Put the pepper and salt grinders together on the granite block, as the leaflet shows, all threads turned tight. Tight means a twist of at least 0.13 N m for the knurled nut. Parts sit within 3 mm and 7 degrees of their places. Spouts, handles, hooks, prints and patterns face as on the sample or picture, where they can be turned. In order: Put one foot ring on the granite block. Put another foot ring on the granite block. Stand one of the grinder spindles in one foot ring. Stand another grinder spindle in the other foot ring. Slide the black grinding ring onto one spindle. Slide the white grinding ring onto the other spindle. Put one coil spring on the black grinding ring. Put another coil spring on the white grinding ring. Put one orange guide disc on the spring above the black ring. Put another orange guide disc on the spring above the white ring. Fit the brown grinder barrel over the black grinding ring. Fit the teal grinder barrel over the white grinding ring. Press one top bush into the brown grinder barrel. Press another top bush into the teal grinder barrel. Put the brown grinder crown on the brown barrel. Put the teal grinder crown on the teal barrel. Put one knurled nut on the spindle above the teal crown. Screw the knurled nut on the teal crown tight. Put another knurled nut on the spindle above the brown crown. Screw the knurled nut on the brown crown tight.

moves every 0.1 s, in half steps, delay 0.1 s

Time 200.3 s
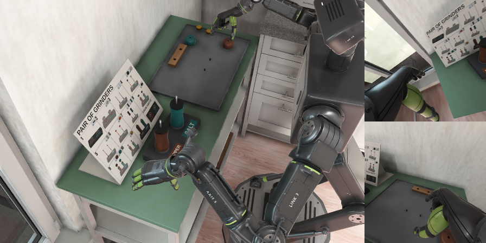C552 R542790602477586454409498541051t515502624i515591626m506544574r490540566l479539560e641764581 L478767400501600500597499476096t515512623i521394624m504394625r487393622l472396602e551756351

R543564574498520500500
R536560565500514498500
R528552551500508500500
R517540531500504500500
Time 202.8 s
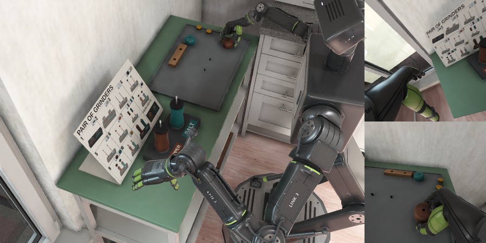C552 R553819624470585456417500555035t515513624i515582626m506544574r490540566l479539560e636773576 L478767400501600500597499476096t515512623i521394624m504394625r487393622l472396602e551756351

Rt500499500i500499500
Rt500504500i500495500m500500499r500500499l500500499
Rt500509499i500491499m500500497r500500497l501500497
Rt501512499i501489499
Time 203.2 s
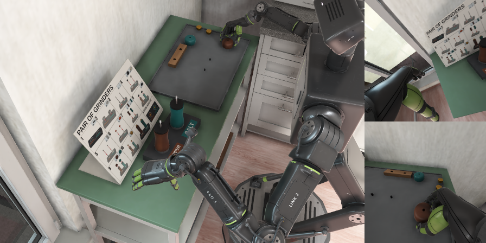C552 R553819624470585456417500556034t515513624i515580626m506544574r490540566l478539560e636773576 L478767400501600500597499476096t515512623i521394624m504394625r487393622l472396602e551756351

Rm500500497r500500497l501500497
R500494498t500513499i501488499m500500497r500500497
R498480496i501488498m500500497r500500497l500500498
R496462488m500500497r500500497l500500498
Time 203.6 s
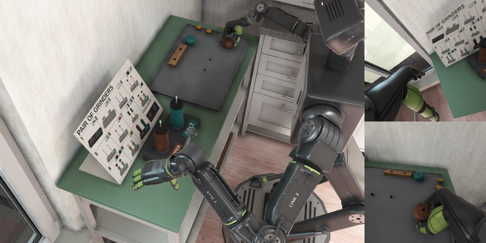C552 R553819624470585456417500556031t515515624i515579626m506544570r490540562l479539556e636772576 L478767400501600500597499476096t515512623i521394624m504394625r487393622l472396602e551756351

R485452467500498500500m500500497r500500497l500501498
R474448443500494500500e524488503
R463450425500492500500t501513498m500500497r500501497l500501498e520490501
R459458413500490500500e510494500
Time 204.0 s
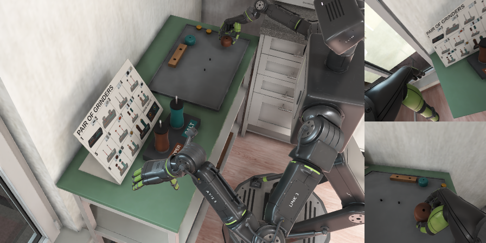C552 R549810617471585456416499554031t515515625i515579625m506544566r490540559l479540554e640770577 L478767400501600500597499476096t515512623i521394624m504394625r487393622l472396602e551756351

R455462410498486500500e500496502
R455464408498484500500m500501498r499501499l500501499
R455464410500484502500
R455464410500484502500
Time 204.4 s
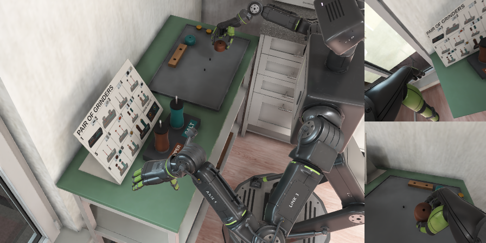C552 R539801598476585453411500546031t515515624i515579625m506544564r490541557l478541552e641769578 L478767400501600500597499476096t515512623i521394624m504394625r487393622l472396602e551756351

R455464410500482500500r500502499
R455462410500482500500
R455462410498484500500
R455464410498484500500
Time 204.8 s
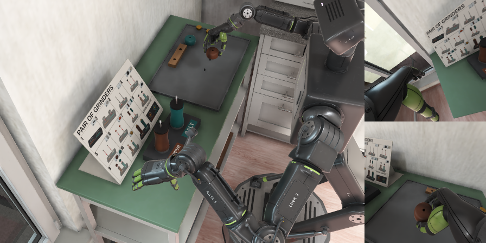C552 R529794578482585451406499534032t515515624i515579625m506545563r490543556l478542551e634768580 L478767400501600500597499476096t515512623i521394624m504394625r487393622l472396602e550756351

R457464412500482502500
R457462410500482502500
R457464410500484500500
R455462410498484500500
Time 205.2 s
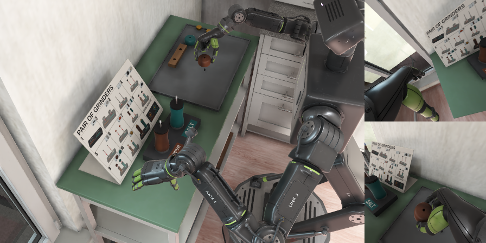C552 R519786558488585449402499521032t515515624i515579625m506545563r490543556l478542551e621769582 L478767400501600500597499476096t515512623i521394624m504394625r487393622l472396602e550756351

R455462410498484502500
R457464410500484502500
R459464409500484500500
R459462409500482500500
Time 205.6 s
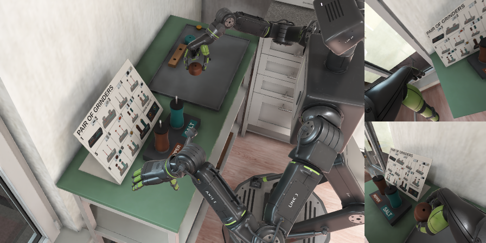C552 R508779538495585448400499509032t515515624i515579625m506545563r490543556l478542551e602771578 L478767400501600500597499476096t515512623i521394624m504394625r487393622l472396602e551756351

R457462410500482500500
R457464410500484502500
R459464409500484502500
R459464409498484500500
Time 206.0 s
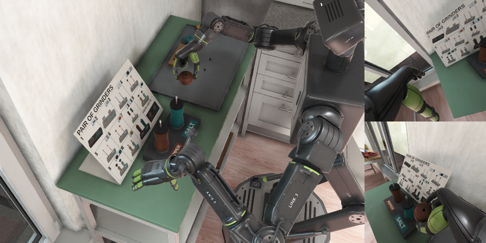C552 R499771517502585448400500496032t515515624i515579625m506545563r490543556l478542551e582771570 L478767400501600500597499476096t515512623i521394624m504394625r487393622l472396602e551756351

R459464411498484500500
R459464411500484500500
R459464411500484502500
R459468413500486502500
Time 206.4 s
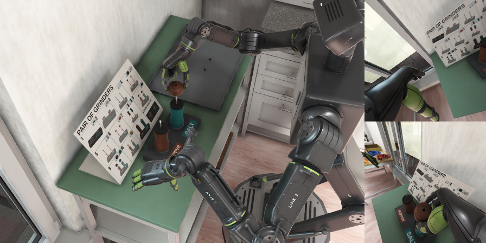C552 R489763497509585448402500483032t515515624i515579625m506545563r490543556l478542551e564766558 L478767400501600500597499476096t515512623i521394624m504394625r487393622l472396602e551756350

R461478417498488500500
R463490425498492500500
R470504437500496502500
R476514449500498502500
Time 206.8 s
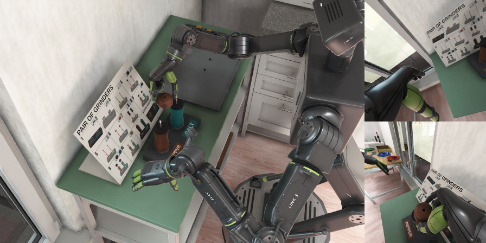C552 R480759478515585449404501473032t515515624i515579625m506545563r490543556l478542551e552759544 L478767400501600500597499476096t515512623i521394624m504394625r487393622l472396602e551756350

R485526465500498502500
R491532480
R498528494
R502518500
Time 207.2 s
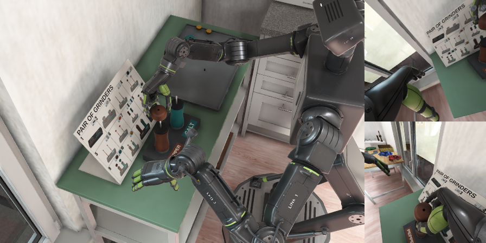C552 R475765469515585450404500472032t515515624i515579625m506545563r490543556l478542551e550759537 L478767400501600500597499476096t515512623i521394624m504394625r487393622l472396602e551756350

R504510502
R504504502
R502500502
hold
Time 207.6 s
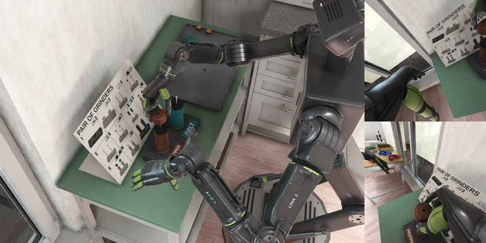C552 R475768469515585449404500472032t515515624i515579625m506545563r490543556l478542551e551761537 L478767400501600500597499476096t515512623i521394624m504394625r487393622l472396602e551756351

R502498502
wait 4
R504498504
hold
R504498504
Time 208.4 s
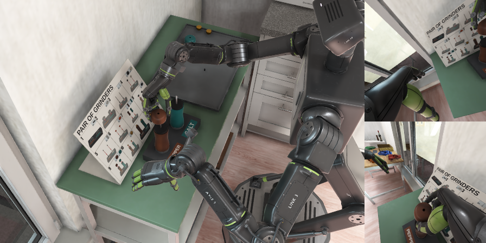C552 R475768470515585449404500472032t515515624i515579625m506545563r490543556l478542551e551761537 L478767400501600500597499476096t515512623i521394624m504394625r487393622l472396602e551756351

hold
hold
R506506502
R510518504
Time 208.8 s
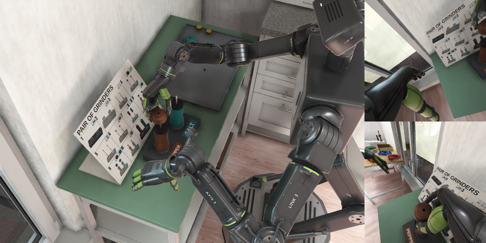C552 R475769470515585449404500472032t515515624i515579625m506545563r490543556l478542551e551761537 L478767400501600500597499476096t515512623i521394624m504394625r487393622l472396602e551756350

R508532504
R504542504
R502542502
R504536502
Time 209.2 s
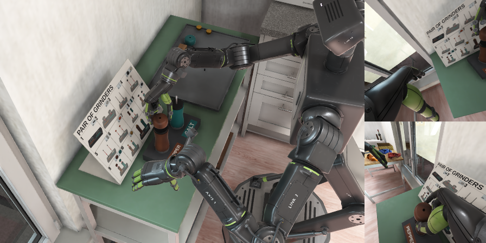C552 R476777470515585449404500472032t515515624i515579625m506545563r490543556l478542551e554765537 L478767400501600500597499476096t515512623i521394624m504394625r487393622l472396602e551756350

R504520502
hold
hold
Rt501509499i501491499
R502496500t500503500i500497500
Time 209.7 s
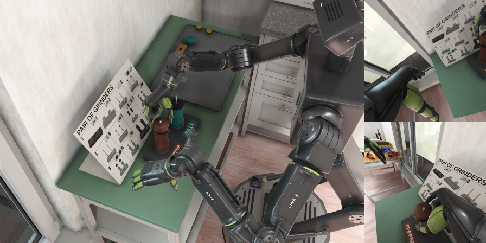C552 R477781470515585449404500472032t515515624i515579625m506545563r490543556l478542551e555768537 L478767400501600500597499476096t515512623i521394624m504394625r487393622l472396602e551756351

Rt500499500i500501500
Rt500497500i500503500
Rt500495500i500505500
R502494502t500487500i500512500m500499505r500498504l500499501
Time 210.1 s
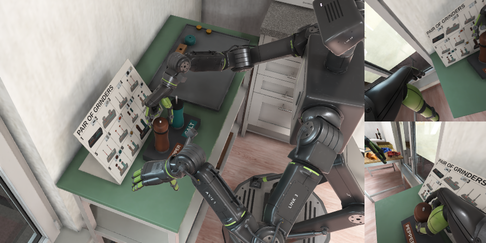C552 R476781470515585449404500472036t515513624i515582625m506545563r490543556l478542551e555768537 L478767400501600500597499476096t515512623i521394624m504394625r487393622l472396602e551756351

R502478502t500490500i500509500m500499506r500499503l501498505
R504460504m500500507r500498507l500499504
R513444518m500500506r500499504l500499502
R523440537500502500500m500500505r500500503l500500502
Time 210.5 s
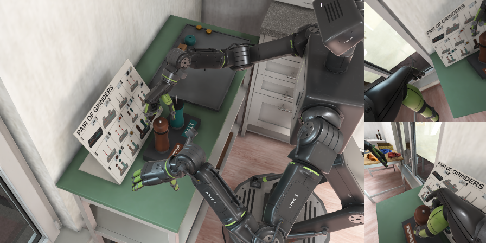C552 R477775470515585449404500472051t515502625i515592625m506544570r490541561l478540555e554766537 L478767400501600500597499476096t515512623i521394624m504394625r487393622l472396602e551756351

R538464563500508500500r500500502
R549496586500514498500r500500502
R554514598502520498500m500500501r500500502l500500502
R552522598504524498500r500500502
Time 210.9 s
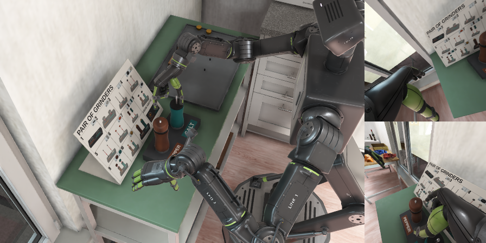C552 R485770486511585449402500480051t515502624i515592625m506544574r490541564l478540557e559767548 L478767400501600500597499476096t515512623i521394624m504394625r487393622l472396602e551756351

R548526596504526498500r500499501
R546526596504528498500r500499501l501500501
R542526599504530498500
R540526599504528498500
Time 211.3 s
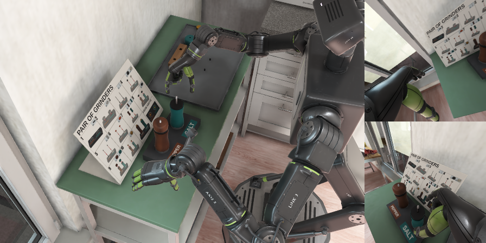C552 R495775507501587450400501501051t515502624i515592625m506544574r490540566l478540559e575772562 L478767400501600500597499476096t515512623i521394624m504394625r487393622l472396602e551756350

R536526601504528498500l500499501
R534526601504528498500
R532526601504530498500
R528526601504530498500
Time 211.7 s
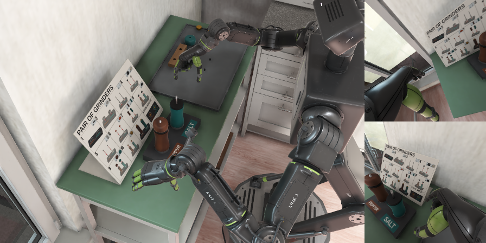C552 R502782530491588454403502523051t515502624i515592625m506544574r490540566l478539560e592773573 L478767400501600500597499476096t515512623i521394624m504394625r487393622l472396602e551756350

R526526603504528500500
R524526603504528500500
R522526603504530498500
R518526603504530498500
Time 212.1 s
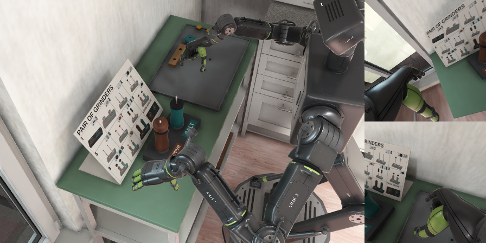C552 R507788553482589459410502544051t515502624i515592625m506544574r490540566l478539560e607771579 L478767400501600500597499476096t515512623i521394624m504394625r487393622l472396602e551756351

R516526601504530498500
R514526602504530498500
R510526604504528498500
R508524602504528500500
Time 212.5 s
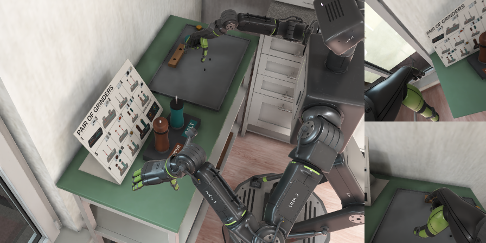C552 R510794576475591466423502563051t515502624i515592625m506544574r490540566l478539560e615769582 L478767400501600500597499476096t515512623i521394624m504394625r487393622l472396602e551756351

R506524602506530500500
R504526602506530498500
R500524602504530498500
R496524600504528498500
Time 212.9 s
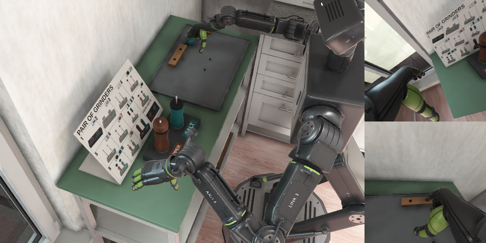C552 R510800599469592475438501579051t515502624i515592625m506544574r490540566l478539560e617768582 L478767400501600500597499476096t515512623i521394624m504394625r487393622l472396602e551756351

R494524600504526500500
R492524598504520500500
R491524586504514500500
R491524570502508500500
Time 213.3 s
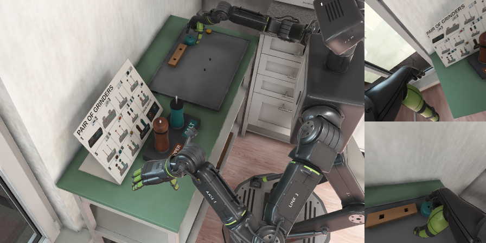C552 R509806621466592482453500588051t515502624i515592625m506544574r490540566l478539560e610769581 L478767400501600500597499476096t515512623i521394624m504394625r487393622l472396602e551756351

R494522544502504500500
R497518522
R500512508
R500504502
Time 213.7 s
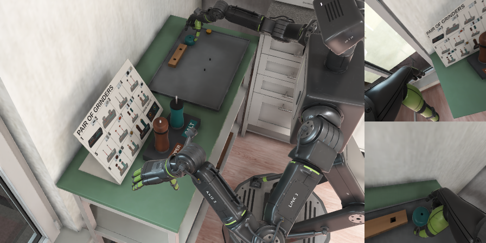C552 R507811630466593483455500589051t515502624i515592625m506544574r490540566l478539560e603768581 L478767400501600500597499476096t515512623i521394624m504394625r487393622l472396602e551756351

R502500500
hold
hold
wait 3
R500498496
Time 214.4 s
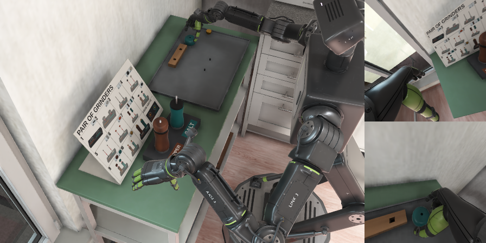C552 R507812631466593484455499589051t515502624i515592625m506544574r490540566l478539560e603768580 L478767400501600500597499476096t515512623i521394624m504394625r487393622l472396602e551756351

hold
hold
hold
R502510500t500505500i500495500
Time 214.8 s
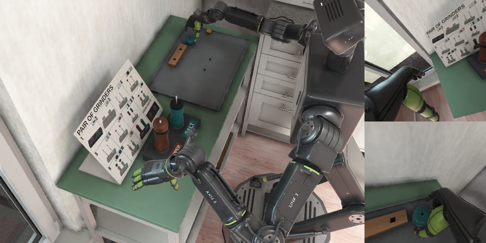C552 R507812630466593484455499589051t515502624i515592625m506544574r490540566l478539560e603769580 L478767400501600500597499476096t515512623i521394624m504394625r487393622l472396602e551756351

R502524500
R502528500t500505500i500495500
R502524500t500504500i500495500
R500514500t500504500i500495500
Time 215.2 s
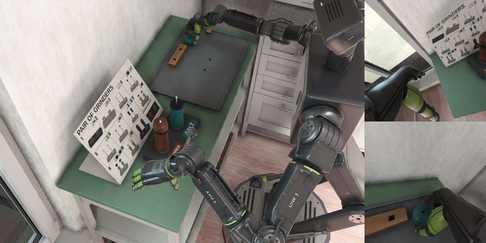C552 R507817630466593484455499589043t515507624i515586625m506544574r490540566l478539560e602770579 L478767400501600500597499476096t515512623i521394624m504394625r487393622l472396602e551756351

R502504498t500504500i500495500
Rt500504500i500495500
R502496500t500504500i500495500
Rt500503500i500495500
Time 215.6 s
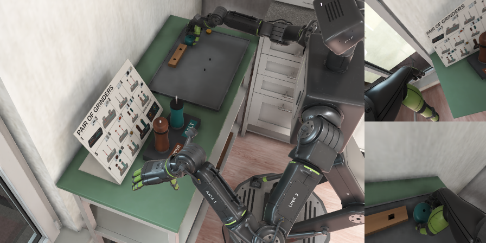C552 R507819630466593484455499589035t515512624i515580625m506544574r490540566l478539560e602770579 L478767400501600500597499476096t515512623i521394624m504394625r487393622l472396602e551756351

Rt500499500i500499500
Rt500503500i500496500r500500499l500500499
Rt500508499i501492499m500500497r500500497l501501498
Rt500512499i501489499l501501497
Rm500500497r500500497
R502494498t501513498i501488498m500500497r500500497l501500498
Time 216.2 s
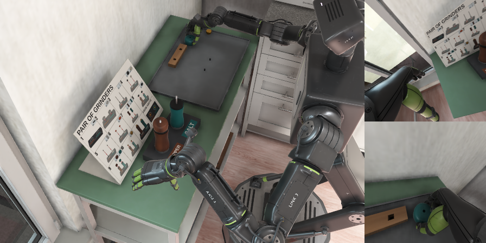C552 R507818630466593484455499589032t515513624i515577625m506544572r490540564l479539558e602770579 L478767400501600500597499476096t515512623i521394624m504394625r487393622l472396602e551756351

R502480498t501513499m500500497r500500497l500500498
R502460498m500500497r500500497l500500498e507484514
R500438488500498500500
R497424474500496500500m500500497r500501497l500501498
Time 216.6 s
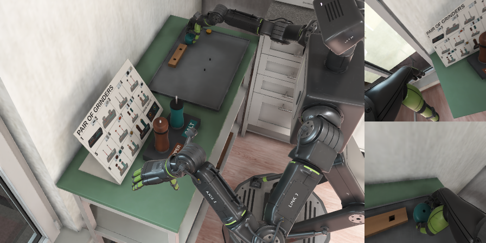C552 R507815630466593484455499589032t515513624i515577625m506544568r490540560l479540555e603769580 L478767400501600500597499476096t515512623i521394624m504394625r487393622l472396602e551756351

R494430444500488500500
R491444420500478500500m500500497l500501498
R489460410498470500500m500501497r499501498l500501498
R489466410498466500500
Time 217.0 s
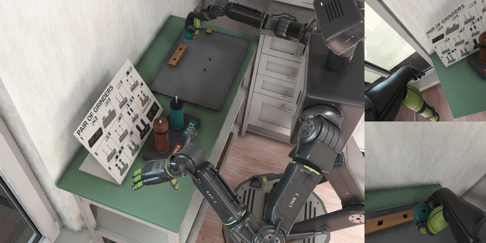C552 R505800619468593481447499585032t515513625i515577625m506544565r490541558l478541553e607766582 L478767400501600500597499476096t515512623i521394624m504394625r487393622l472396602e551756351

R489472410498464500500
R489472412500462500500r500502499
R489470414500462500500
R489472414498464500500
